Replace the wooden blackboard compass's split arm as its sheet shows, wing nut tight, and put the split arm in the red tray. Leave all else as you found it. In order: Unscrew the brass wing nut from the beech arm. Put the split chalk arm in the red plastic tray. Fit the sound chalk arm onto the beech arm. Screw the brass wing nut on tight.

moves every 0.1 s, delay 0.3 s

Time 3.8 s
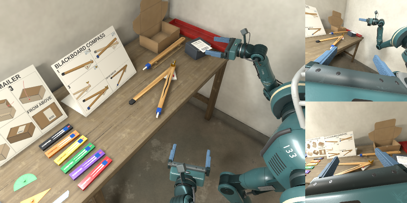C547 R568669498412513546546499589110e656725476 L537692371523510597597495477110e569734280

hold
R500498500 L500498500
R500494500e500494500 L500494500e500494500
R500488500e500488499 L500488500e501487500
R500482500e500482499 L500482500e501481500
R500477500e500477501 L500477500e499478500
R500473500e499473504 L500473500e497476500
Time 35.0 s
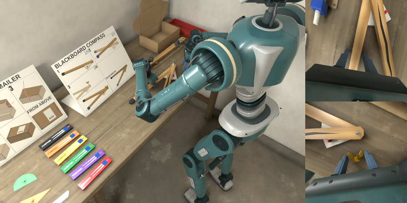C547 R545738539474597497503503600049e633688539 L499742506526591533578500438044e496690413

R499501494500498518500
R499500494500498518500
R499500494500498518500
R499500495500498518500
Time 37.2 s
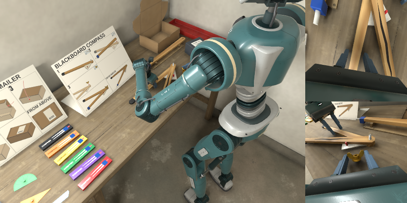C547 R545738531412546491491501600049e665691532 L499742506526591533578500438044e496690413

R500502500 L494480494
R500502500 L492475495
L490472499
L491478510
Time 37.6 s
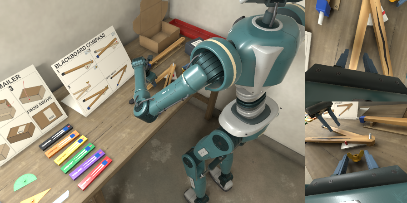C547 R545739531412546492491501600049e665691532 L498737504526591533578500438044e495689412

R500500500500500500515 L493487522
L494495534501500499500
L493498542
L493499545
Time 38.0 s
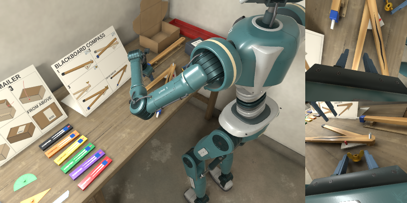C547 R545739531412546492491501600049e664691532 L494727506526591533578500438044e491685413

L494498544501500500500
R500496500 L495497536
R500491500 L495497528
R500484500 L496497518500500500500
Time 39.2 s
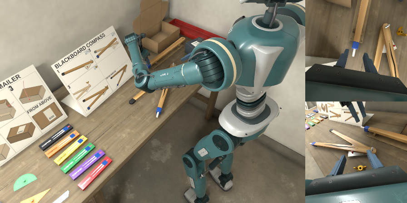C547 R543723530415550484481500598064e665687535 L489724536528590534578500437044e494679445

R490497492503483493482
R491498493503483493500
R490498492504483493500
R490498492504484493500
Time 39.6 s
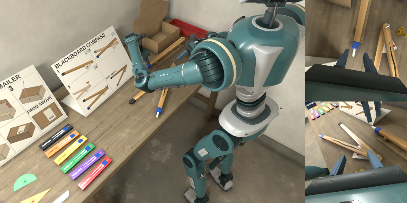C547 R538720526427560467459500591064e655683543 L489724536528590534578500437044e494679445

R491497493505484494500
R491497494505483494500
R491498494505484494500
R491497494506484495500
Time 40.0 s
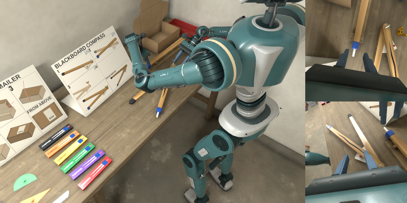C547 R534719523444569454437501578046e642680546 L489724536528590534578500437044e494679445

R491497494507484496500
R491498494507483496500
R490499495507483496500
R490501494507485496500
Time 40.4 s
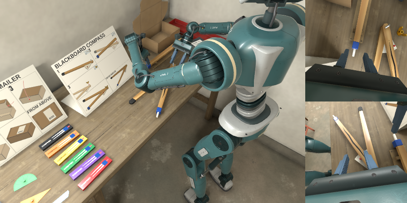C547 R530718520462577449420500560046e628676548 L489724536528590534578500437044e494679445

R490503493507485497500
R491508491506487497500
R492513490505489498500
R493518488504492499500
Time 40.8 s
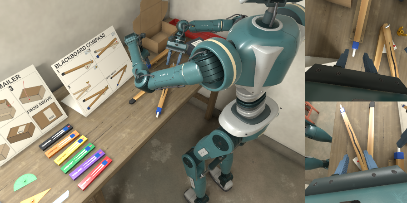C547 R526718518477583450409500541046e614671546 L489724536528590534578500437044e494679445

R495521488
R497517490501499500500
R498510495
R499505498
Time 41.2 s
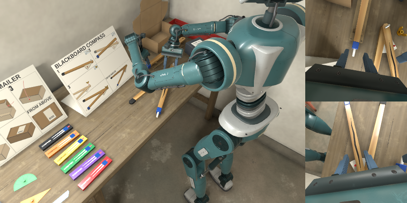C547 R523725512488588453403500524046e605670542 L489724536528590534578500437044e494679445

hold
R500501499
hold
R500500500
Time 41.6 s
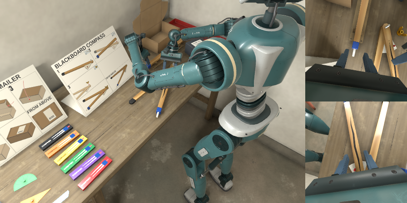C547 R522729510488588454403500524046e603672540 L489724536528590534578500437044e494679445

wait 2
R500503499
R499507497
R498512493
R498517490
R498519490
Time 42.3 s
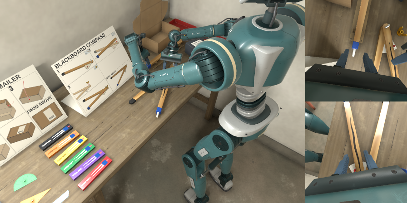C547 R522730510488588454403500524046e603672539 L489724536528590534578500437044e494679445

R498518491500500500460
R498514493500500500460
R498509495500500501460
R499505498500501501463
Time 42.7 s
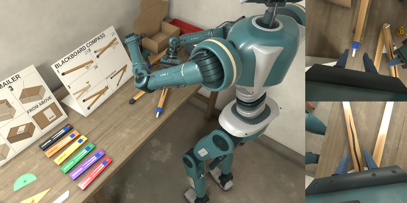C547 R521737506488588454403500524046e602675536 L489724536528590534578500437044e494679445

hold
hold
R501501500
R501499500
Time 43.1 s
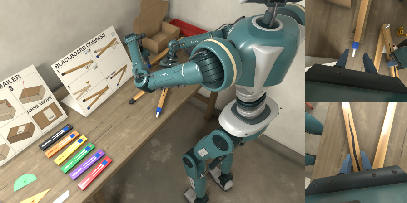C547 R520740504487588454403499524027e601677534 L489724536528590534578500437044e494679445

R500495500
R500488500
R500483500
R500481500
R499482500
R500487500
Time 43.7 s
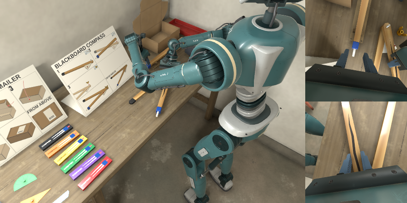C547 R521738504487588454403499525027e601676535 L489724536528590534578500437044e494679445

R500492500
R500496501
hold
hold
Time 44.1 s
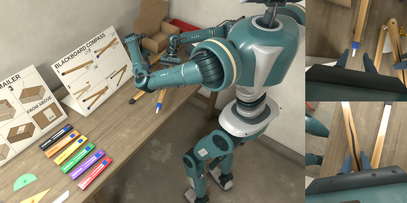C547 R521731504487588454403499525027e602674538 L489724536528590534578500437044e494679445

hold
R500495500
R501490500
R505483505500503500500
R510480510500507499500
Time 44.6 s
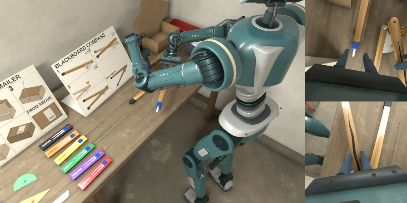C547 R521730504487588454403499525027e602673538 L489724536528590534578500437044e494679445

R516481517500512499500
R521485523500515500500
R524490527500517500500
R526493528500518499500
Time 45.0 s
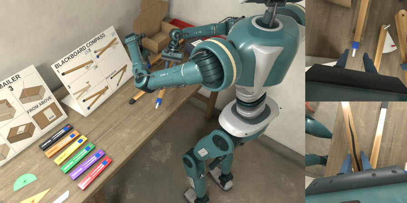C547 R523724507485588455405499530027e605671542 L489724536528590534578500437044e494679445

R527494529500519499500
R527495529500519500500
R526495530500518500500
R526495531500518499500
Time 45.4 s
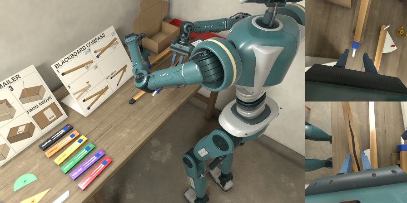C547 R533718518475588460415500553027e621670550 L489724536528590534578500437044e494679445

R527493532500519499500
R527489533500519500500
R527485536501518500500
R526482538500518500500 L500500501
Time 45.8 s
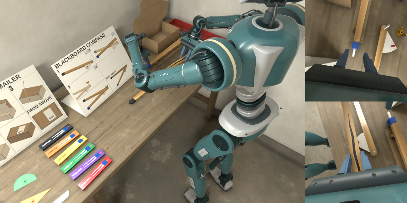C547 R544716531465588469433500574027e638668554 L489724536528590534578500437044e494679445

R524480541500519500500 L502499503
R522481545500519501500 L504497506501500500500
R519486548500519501500 L507493511e505500509
R517493548500518501500 L509489514
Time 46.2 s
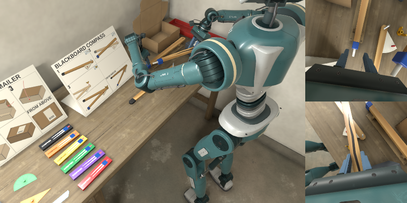C547 R556710547458589480457500590027e654663555 L489724536528590534578500437044e494679445

R515500549500518501500 L509491515
R515506550500519501500 L509495514501501500500
R514511548500519501500 L508505511
R514514547500519501500 L507512509
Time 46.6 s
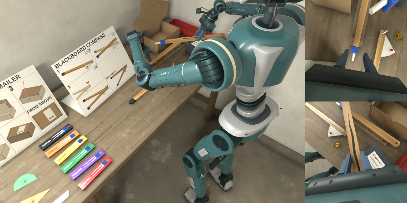C547 R564704567453588493484500599027e663658554 L491722540528589535578500438044e496679448

R514515547500519501500 L505513506
R514515546500518500500 L503509504
R515515546500519500500
R515514545501519501500
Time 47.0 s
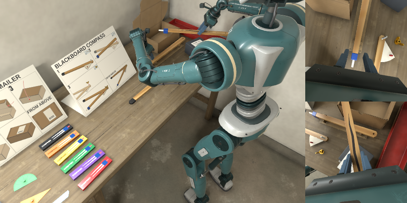C547 R570708589451587506513501599027e665659554 L495723545528589536578501437044e498678453

R516512543501518501500 L500500500
R515509539501517500500
R514505533501514500500
R512502525500511500500
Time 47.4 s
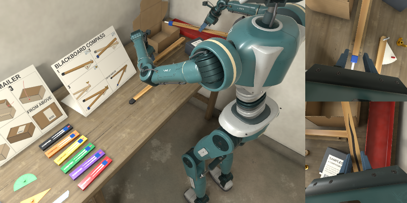C547 R576715609454587519540501592027e662661554 L495725546528589536578501437044e500678454

R508500515500507500500
R504499509501505500500
R502499504
R501500502
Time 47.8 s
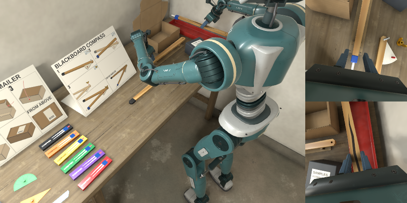C547 R582718622459587528557501582027e657661555 L495725546528589536578501437044e500678454

hold
hold
hold
hold
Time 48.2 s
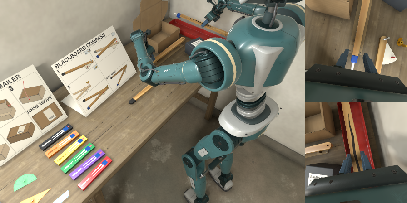C547 R584718626461587531562501578027e657661555 L495725546528589536578501437044e500678454

R499504500
R499509500
R498519499
R498527499 L500501500
R498534499 L501503501
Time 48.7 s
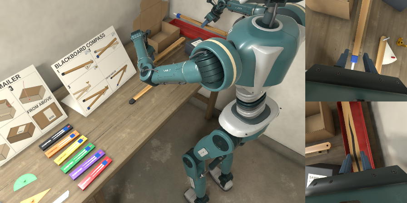C547 R583719626460587530562501578027e656661555 L495725546528589536578501437044e500678454

R499535500 L503506502
R500531499 L505512504500500499500
R500522500500500500500 L506517506
R500515500 L507518507499499500500
